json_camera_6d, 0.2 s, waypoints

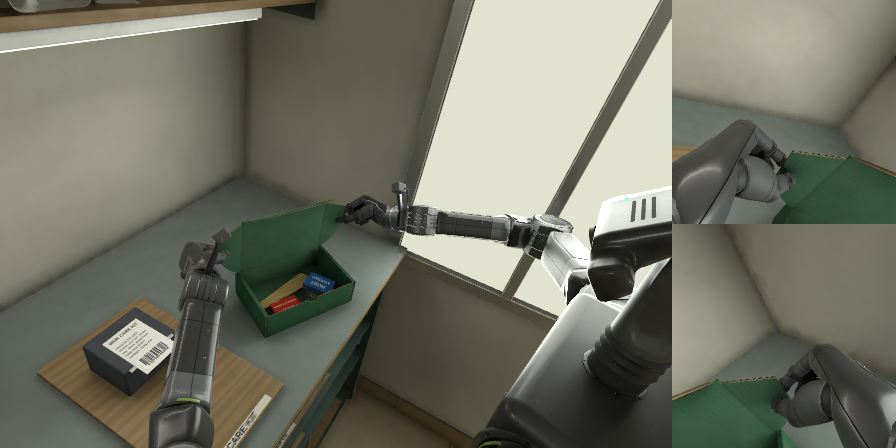R 11 -17 1076, -93 34 16, -9 -61 78, 0, tips 16 38 125, 20 51 126, 7 44 71, -10 40 63, -21 40 56. L -256 62 900, 29 -3 96, 89 37 -26, 0, tips 15 -39 124, 16 -56 126, 7 -44 75, -10 -40 66, -21 -39 60. Base. Camera 1621, 14 -80 -58
{"right": {"position": [0.011, -0.017, 1.076], "rotation": [-0.361, -0.713, -0.601, -0.091, -0.615, 0.783], "gripper": 0.000, "thumb": [0.016, 0.038, 0.125], "index": [0.020, 0.051, 0.126], "middle": [0.007, 0.044, 0.071], "ring": [-0.010, 0.040, 0.063], "little": [-0.021, 0.040, 0.056]}, "left": {"position": [-0.256, 0.062, 0.900], "rotation": [0.349, -0.927, -0.137, 0.890, 0.374, -0.260], "gripper": 0.000, "thumb": [0.015, -0.039, 0.124], "index": [0.016, -0.056, 0.126], "middle": [0.007, -0.044, 0.075], "ring": [-0.010, -0.040, 0.066], "little": [-0.021, -0.039, 0.060]}, "base": [0.000, 0.000, 0.000]}

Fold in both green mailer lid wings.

{"right": {"position": [0.013, -0.009, 1.064], "rotation": [-0.354, -0.767, -0.535, 0.075, -0.594, 0.801], "gripper": 0.000, "thumb": [0.017, 0.053, 0.119], "index": [0.020, 0.037, 0.120], "middle": [0.007, 0.044, 0.069], "ring": [-0.010, 0.040, 0.061], "little": [-0.020, 0.040, 0.054]}, "left": {"position": [-0.245, 0.069, 0.895], "rotation": [0.270, -0.955, -0.123, 0.950, 0.285, -0.127], "gripper": 0.000, "thumb": [0.016, -0.046, 0.122], "index": [0.017, -0.047, 0.123], "middle": [0.007, -0.044, 0.073], "ring": [-0.010, -0.040, 0.064], "little": [-0.021, -0.039, 0.058]}, "base": [0.000, 0.000, 0.000]}
